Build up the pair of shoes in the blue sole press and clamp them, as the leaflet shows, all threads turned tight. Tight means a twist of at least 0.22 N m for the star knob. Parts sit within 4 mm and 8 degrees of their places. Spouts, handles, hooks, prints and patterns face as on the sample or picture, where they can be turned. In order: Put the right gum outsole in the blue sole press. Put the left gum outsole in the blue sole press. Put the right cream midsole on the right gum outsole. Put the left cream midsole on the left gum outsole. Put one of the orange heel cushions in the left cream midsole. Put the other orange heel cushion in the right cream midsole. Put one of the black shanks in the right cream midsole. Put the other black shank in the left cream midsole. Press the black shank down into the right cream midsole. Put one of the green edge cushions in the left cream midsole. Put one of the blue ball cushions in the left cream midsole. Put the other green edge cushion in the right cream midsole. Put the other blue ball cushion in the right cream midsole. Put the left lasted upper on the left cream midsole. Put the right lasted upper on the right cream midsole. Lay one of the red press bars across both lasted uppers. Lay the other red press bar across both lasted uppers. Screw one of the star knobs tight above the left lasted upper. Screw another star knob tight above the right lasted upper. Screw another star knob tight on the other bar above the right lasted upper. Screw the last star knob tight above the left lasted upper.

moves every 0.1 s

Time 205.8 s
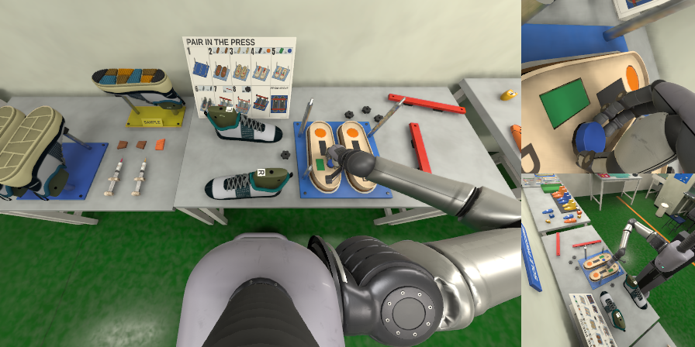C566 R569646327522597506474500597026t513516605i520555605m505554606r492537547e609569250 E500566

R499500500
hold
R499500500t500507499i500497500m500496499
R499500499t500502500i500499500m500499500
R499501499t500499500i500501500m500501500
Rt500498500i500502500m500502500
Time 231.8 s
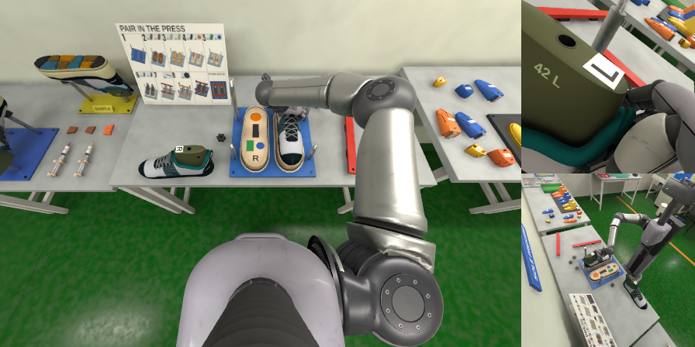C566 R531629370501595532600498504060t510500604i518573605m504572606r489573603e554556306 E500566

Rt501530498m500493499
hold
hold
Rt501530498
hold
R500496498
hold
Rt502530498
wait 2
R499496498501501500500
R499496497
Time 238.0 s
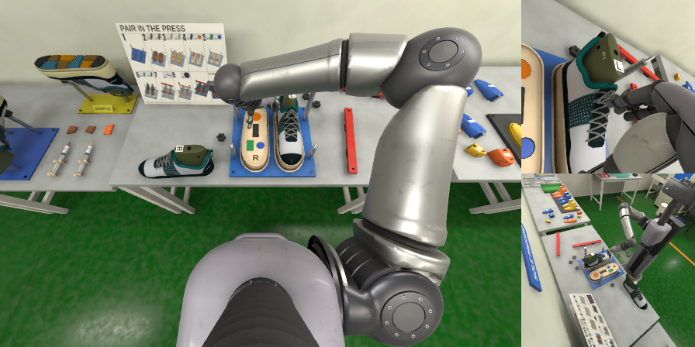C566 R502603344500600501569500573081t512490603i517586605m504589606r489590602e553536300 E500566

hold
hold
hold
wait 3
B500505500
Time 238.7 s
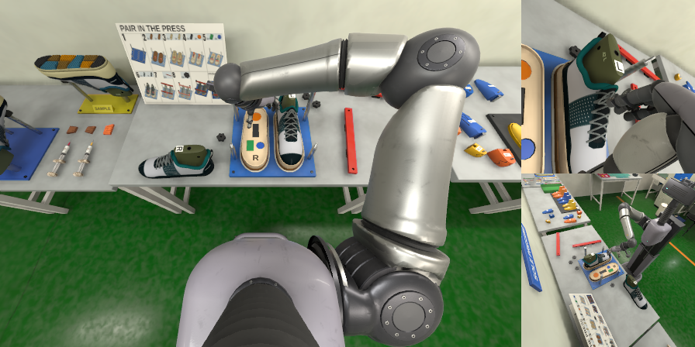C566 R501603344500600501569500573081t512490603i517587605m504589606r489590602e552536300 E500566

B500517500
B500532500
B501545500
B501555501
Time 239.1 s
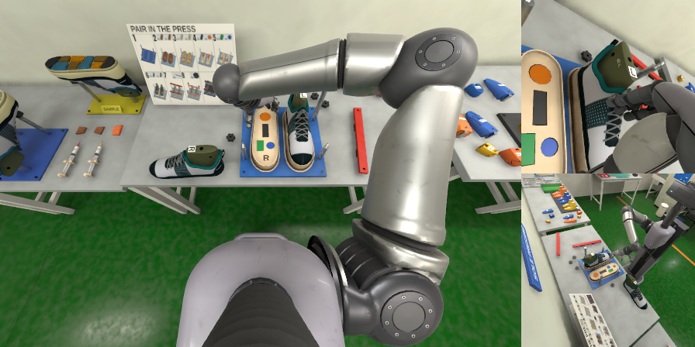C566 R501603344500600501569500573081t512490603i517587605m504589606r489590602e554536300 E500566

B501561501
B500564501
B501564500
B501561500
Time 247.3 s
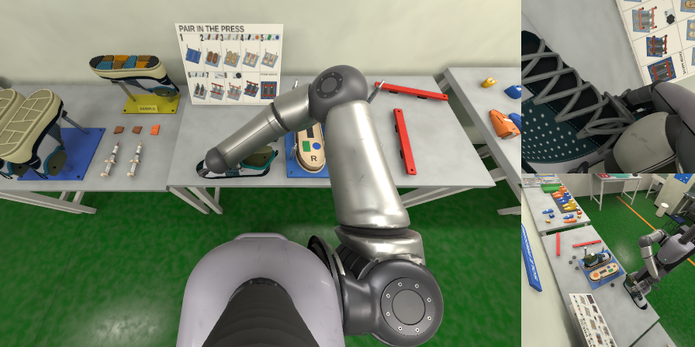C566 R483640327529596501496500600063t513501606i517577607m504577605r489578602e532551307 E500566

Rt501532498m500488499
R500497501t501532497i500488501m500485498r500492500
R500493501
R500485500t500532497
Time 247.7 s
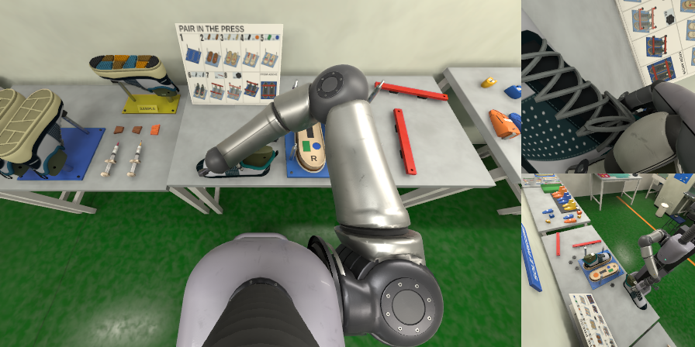C566 R483640327529596501496500600062t515502606i517576608m504576605r489577602e532551306 E500566

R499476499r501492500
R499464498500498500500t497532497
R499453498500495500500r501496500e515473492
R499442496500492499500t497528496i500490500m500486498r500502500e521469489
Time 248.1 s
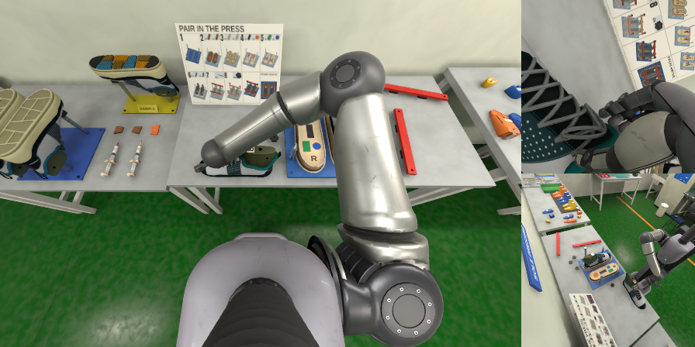C566 R483629327529596501494500600030t513523605i517567608m504565604r490571602e535544305 E500566

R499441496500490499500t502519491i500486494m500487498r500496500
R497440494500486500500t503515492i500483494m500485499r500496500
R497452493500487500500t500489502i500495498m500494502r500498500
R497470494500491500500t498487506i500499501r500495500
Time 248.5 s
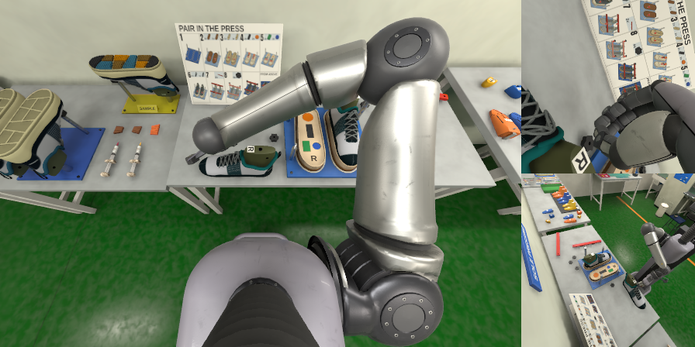C566 R482609325528596506480500598000t515540599i517552604m504551603r490569602e543533299 E500566

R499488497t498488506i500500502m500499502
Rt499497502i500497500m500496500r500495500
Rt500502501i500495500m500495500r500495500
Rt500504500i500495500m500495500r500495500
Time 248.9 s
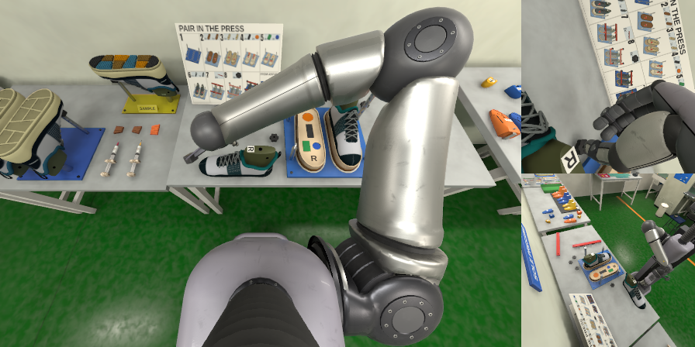C566 R482607325528596506477500597009t513528604i517551605m504549605r490563602e544531298 E500566

Rt500504500i500495500m500496500r500495500
Rt500505500i500495500m500495500r500495500
Rt500495500i500502500m500506500r500493500
Rt500486500i500514500m500512500r500503500
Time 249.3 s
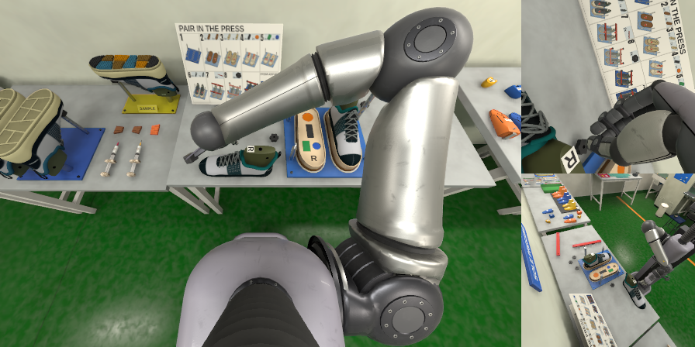C566 R482607325528596506477500597001t513532605i517546605m504545605r490556602e544531298 E500566

Rt500478500i500522500m500522500r500511500
Rt500474500i500527500m500522501r500520500
Rt500472500i500528500m500525501r500525500
Rt500477498i500522498m500525499r500523500
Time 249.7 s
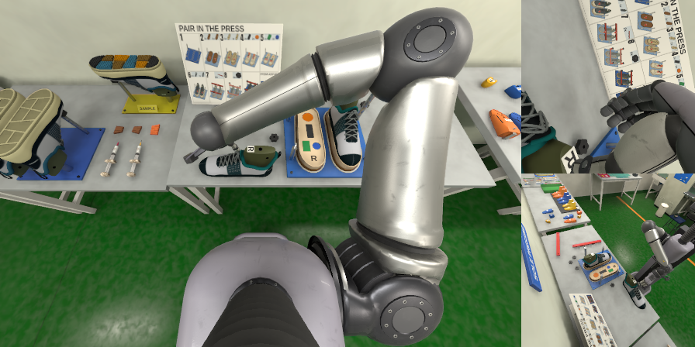C566 R482607325528596506477500597058t513503606i517577606m504572606r490575603e544531298 E500566

Rm500518499
hold
hold
hold
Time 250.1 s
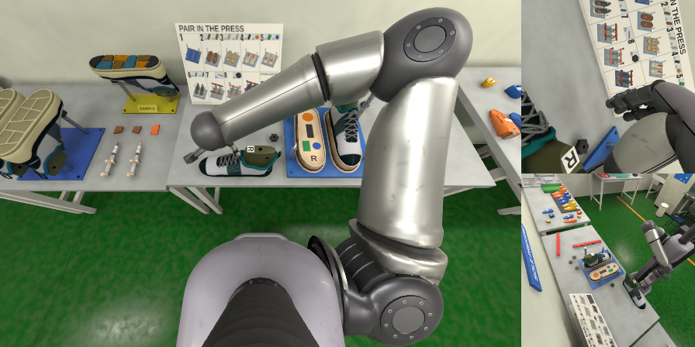C566 R482607325528596506477500597081t513490603i517585605m503590605r490590602e544531298 E500566

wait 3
R496501501500504500500
R493503503500508500500
R489506505500513500500
R487507506501515499500
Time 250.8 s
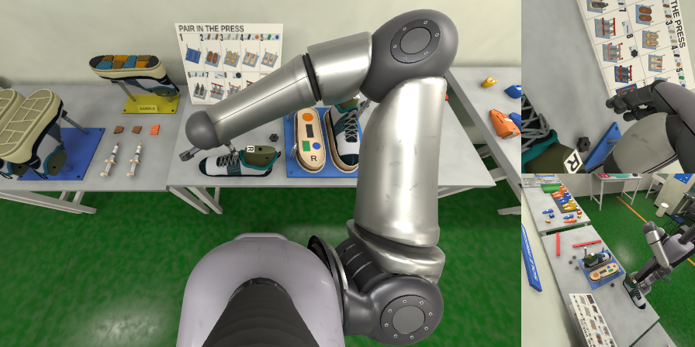C566 R480608326529596504484500599081t513490603i517585605m504590605r490590602e540532299 E500566

R487507506501515500500
R489506504501513500500
R494508503500509500500
R499512501
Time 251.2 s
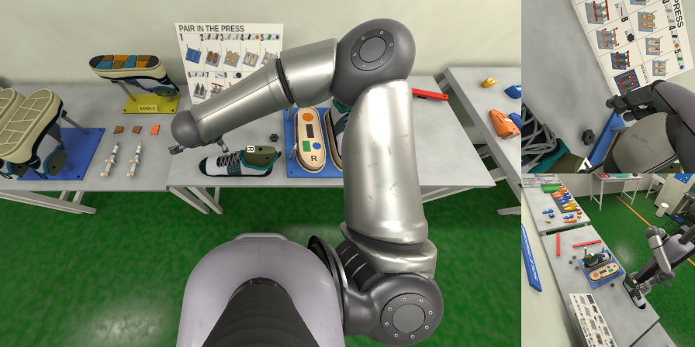C566 R477611328529596500501500600081t513490603i517585605m504590605r490590602e532535300 E500566

R505519500e499511506
R508526499e501514507
R511534499e501517508
R513541499e500519508
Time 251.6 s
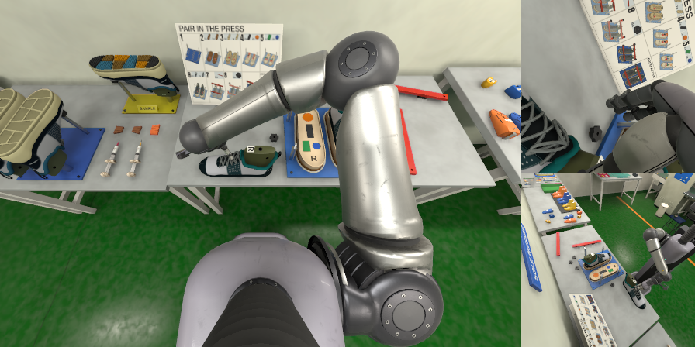C566 R479618328529596499502500600081t513490603i517586605m504590605r490590602e532539302 E500566

R513544499e499521509
R513544500e498521508
R511538500e498520507
R509530499
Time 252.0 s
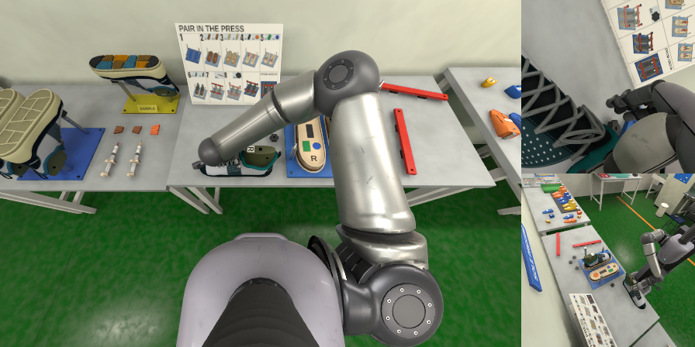C566 R484633328529596499501500600081t513490603i517586605m504590605r490590602e532546305 E500566

R506521499
R505515499
R503509500
hold
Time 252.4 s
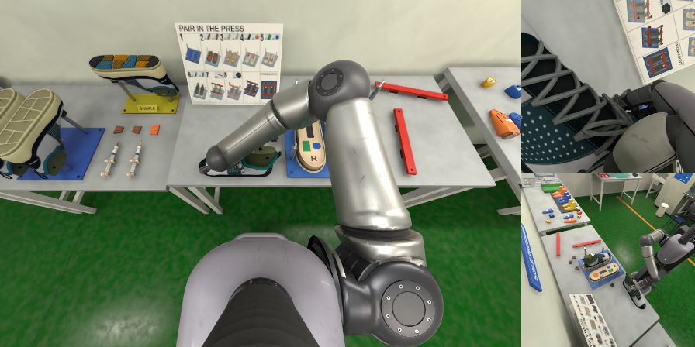C566 R486639328529596500502500600081t513490603i517586605m504590605r490590602e531549306 E500566

hold
hold
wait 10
Rt500505501i500498500m500497500r500498500
Rt500510502i500496501m500495500r500495500
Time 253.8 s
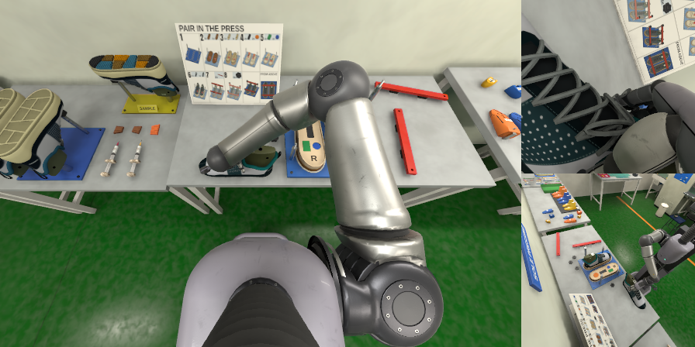C566 R486640328529596500501500600081t513491603i517586605m504589605r490589602e531549306 E500566

Rt500509501i500497500
Rt500507500m500495500r500496500
Rt500499500m500495500r500496500
Rt500499500m500495500r500496500
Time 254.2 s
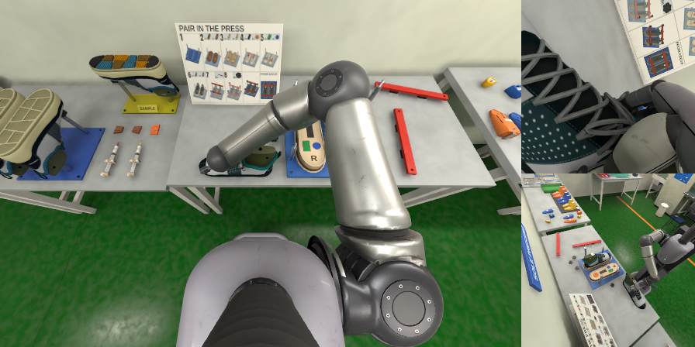C566 R486640328529596500501500600071t513497604i517580607m504583605r490583602e531549306 E500566

Ri501508498m500495500r500496500
Rm500495500r500496500
Rm500495500r500496500
Rm500495500r500496500
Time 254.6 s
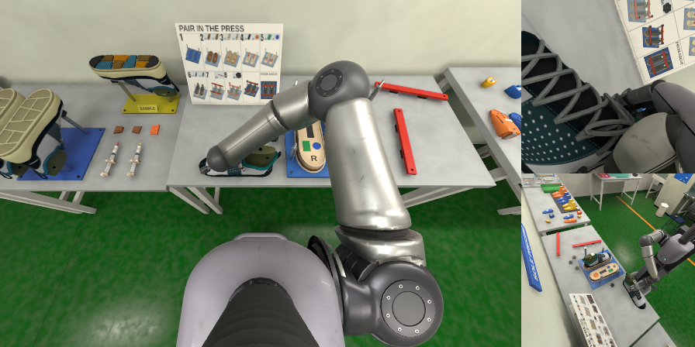C566 R486640328529596500501500600073t513496604i518587605m504577605r490578602e531549306 E500566

Rm500495500r500496500
Rt500502500m499500500r500499500
Rt500515502i499493502m500497500r500499500
Rt501530500i499484503m500493499r500497500
Rt502543495i499477503m500488498r500494500
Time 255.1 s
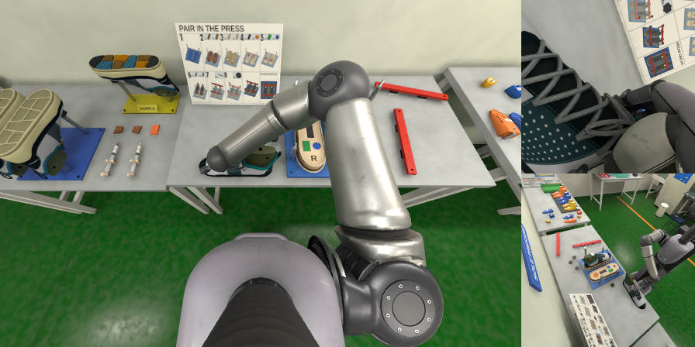C566 R486640328529596499501500600066t513499605i517580607m503575605r490577602e531549306 E500566

R500498500t502540495m500487498
R500496501t501538494i500486501m500484498r500492500
R500493500
R500489500
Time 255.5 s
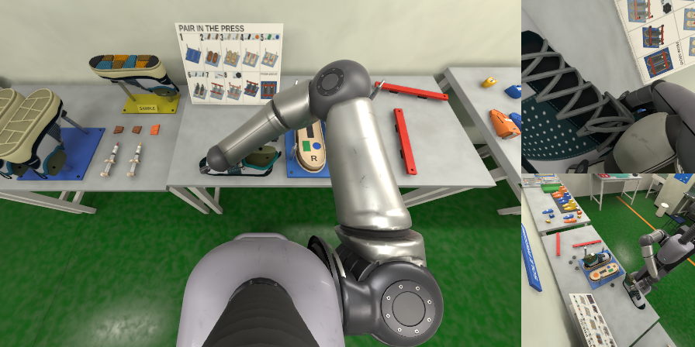C566 R486639327529596499501500600061t515502605i517576608m503576606r489577602e532549305 E500566

R499484499t499537494m501483497
R499481498
R499481498
R499487499t496536494r501492500
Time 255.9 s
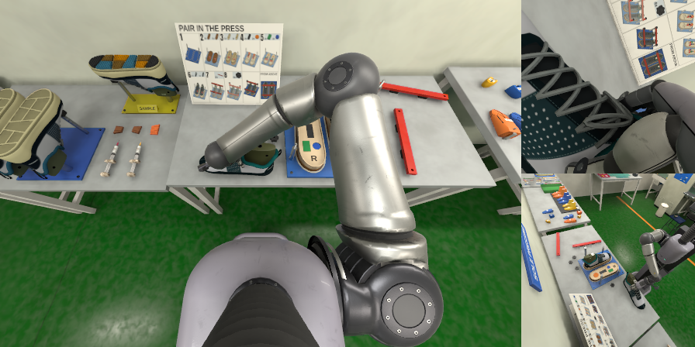C566 R486634327529596499501500600060t516503605i517576608m504576606r489577602e533545305 E500566

hold
hold
hold
hold
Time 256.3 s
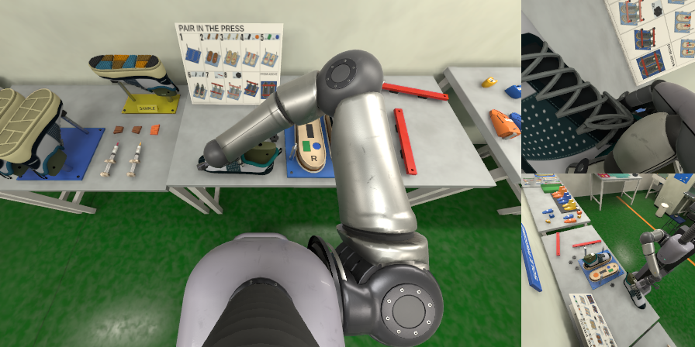C566 R486633327529596499502500600060t515503605i517576608m504576606r490577602e533545304 E500566

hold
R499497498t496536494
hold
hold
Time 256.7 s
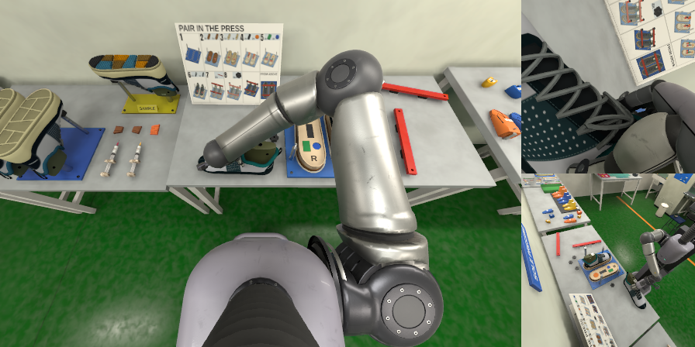C566 R486634327529596499502500600060t514503605i517576608m504576606r490577602e533545304 E500566

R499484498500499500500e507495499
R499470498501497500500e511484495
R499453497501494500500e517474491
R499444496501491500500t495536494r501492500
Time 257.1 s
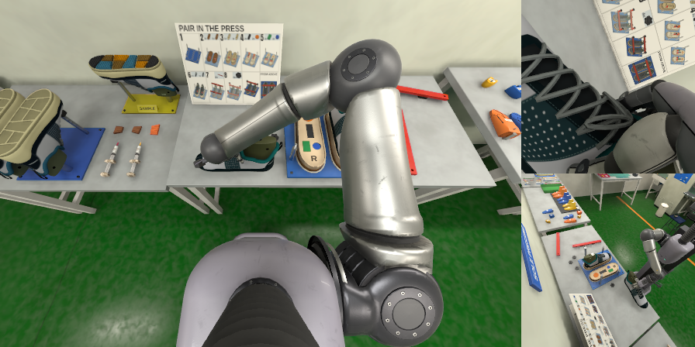C566 R485624327529596501497500600060t514503605i517575608m504576606r490577602e536541303 E500566

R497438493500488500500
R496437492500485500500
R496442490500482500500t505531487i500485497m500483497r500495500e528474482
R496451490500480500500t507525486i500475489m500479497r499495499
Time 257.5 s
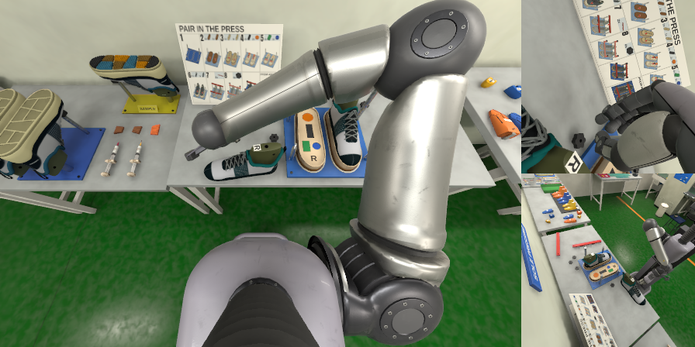C566 R484603325528596507479499598001t512543597i517557607m504556602r490568602e544529297 E500566

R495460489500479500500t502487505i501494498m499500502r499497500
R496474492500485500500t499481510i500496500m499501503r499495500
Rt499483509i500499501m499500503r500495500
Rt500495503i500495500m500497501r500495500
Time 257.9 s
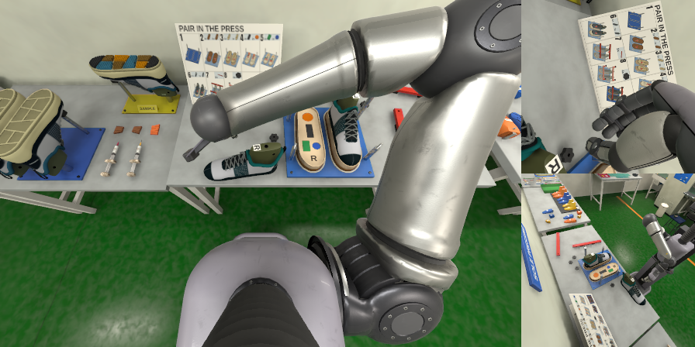C566 R483595323527596512464499593008t513530604i517550605m503551605r489562602e551525293 E500566

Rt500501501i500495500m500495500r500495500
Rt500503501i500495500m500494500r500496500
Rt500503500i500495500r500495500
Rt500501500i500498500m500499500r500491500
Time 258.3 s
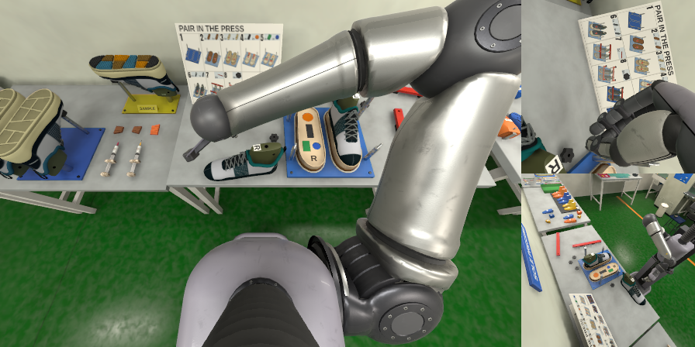C566 R483595323527596511464499593000t513533604i518544606m503545606r489555602e551525293 E500566

Rt500489500i500513500m500512500r500501500
Rt500480500i500524501m500517500r500510500
Rt500474500i500527500m500525500r500521500
Rt500472500i500528499m500525500r500520501
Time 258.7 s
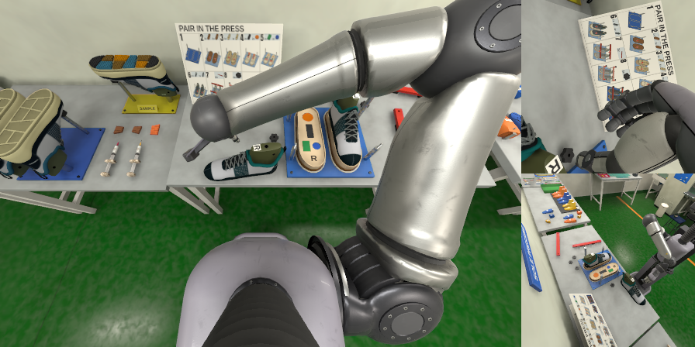C566 R483595323527596511464499593044t513511605i518569606m503567606r489568602e551525293 E500566

Rt500476499i500524498m500527500r500523501
Rt500483498r500518500
Rt500491498r500512499
hold
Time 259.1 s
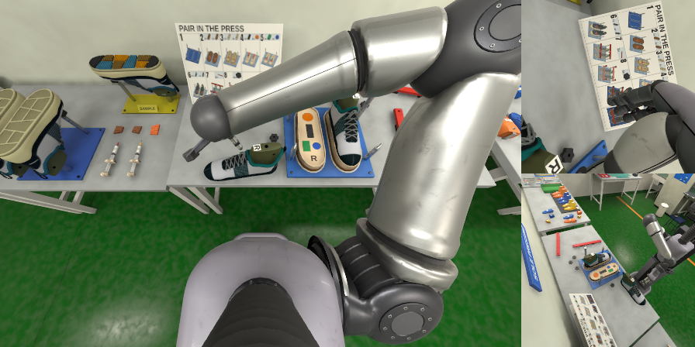C566 R483595323527596511464499593081t512490603i518588604m503589606r489590603e551525293 E500566

hold
hold
R497505501500504500500
R495514503500511500500
R491527506500516499500
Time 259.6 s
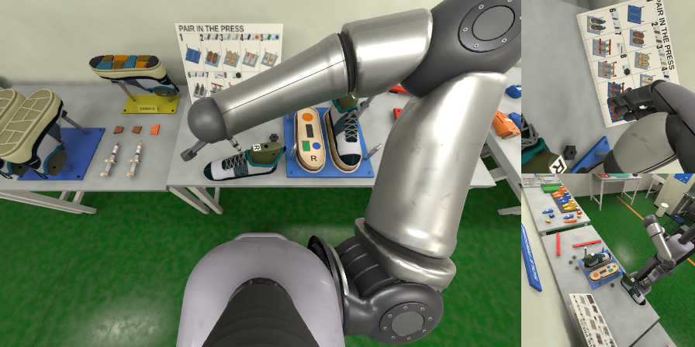C566 R482598324527596509470499595081t512490603i518588605m503589606r489590602e549526294 E500566

R487537509500519499500
R492545509500515499500e468522516
R502550506500509500500e481525516
R512553504e493526515
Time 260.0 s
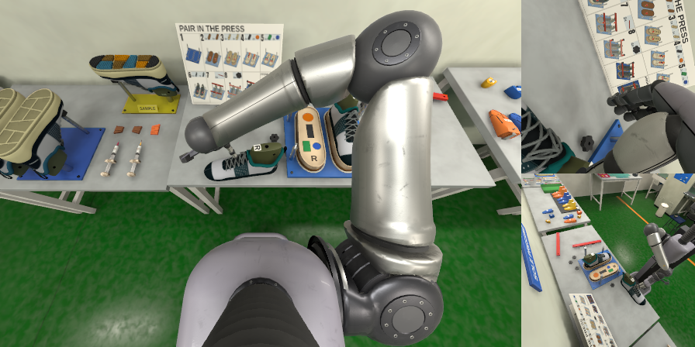C566 R481613326529595504486500599081t513490603i518588605m503589606r489590602e538532299 E500566

R516554502e497526513
R516553501e498526512
R515550501e498526511
R513543501
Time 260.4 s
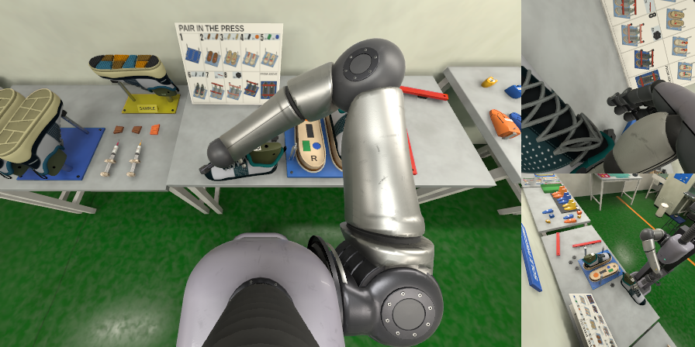C566 R486631327529596504486500599081t513490603i518588605m503589606r489590602e537541303 E500566

R510535501
R507525501
R505518500
R503510500
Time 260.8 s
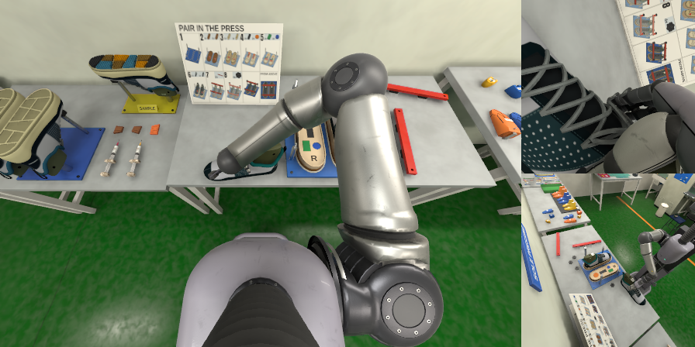C566 R489640327529596504486500599081t513490603i518588605m503589606r489590602e536546305 E500566

hold
R500501500
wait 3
Rt500501500i500498500m500499499r500498500
Rt500504501i500495500m500496499r500495500
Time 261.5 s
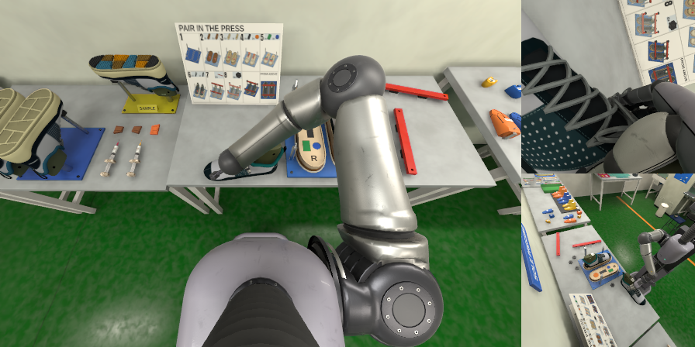C566 R489641327529596504486500599081t513490603i518587605m503589606r489590602e536547306 E500566

Rt500506501i500495500
Rt500508501i500499500m500495500r500496500
Rt500507501m500494501r500496500
Rt500505500m500494500r500496500
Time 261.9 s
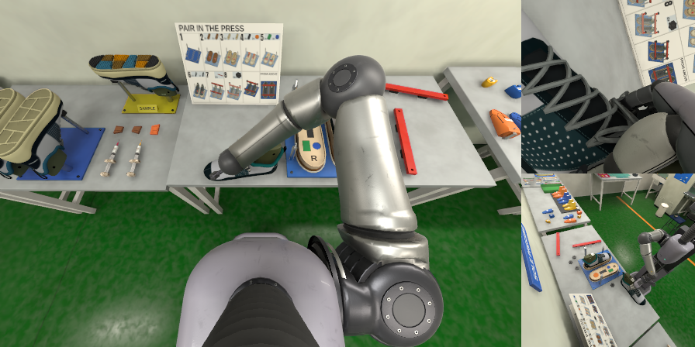C566 R489641327529596504486500599070t513498605i517579607m503582605r489583603e536547306 E500566

Rt500499500i500503498m500495500r500496500
Rt500499500i500503498m500495500r500496500
Ri500508498m500495500r500496500
Rm500495500r500496500
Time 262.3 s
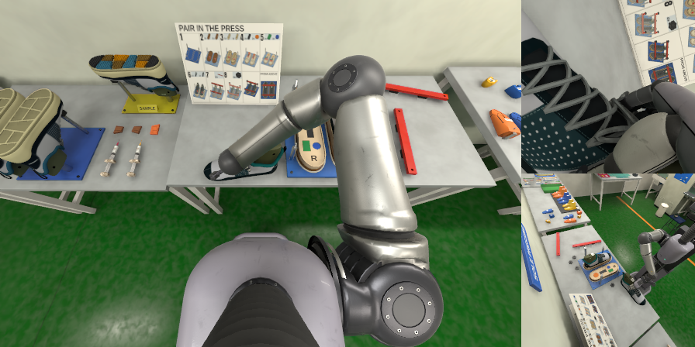C566 R489641327529596504486500599069t513497604i517581607m503576605r489579602e536547306 E500566

R500500499m500495500r500496500
Rt500508501i500499500m500498500r500499500
Rt500519501i500491502m500496499
Rt501529499i500485503m500493499r500497500
